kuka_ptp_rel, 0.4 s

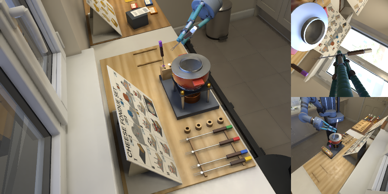R joints 93 -60 39 93 48 90 44, 545 -146 1134, 52 78 -36, -71 62 33, 8. Torso joints 792. Base. Camera 487 617 1662, 20 -65 -73, -98 -16 -13

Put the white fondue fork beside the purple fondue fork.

PTP_REL {A1 -0.42, A2 6.27, A3 5.65, A4 -0.89, A5 6.30, A6 1.86, A7 4.29}
GRIP(0.0)
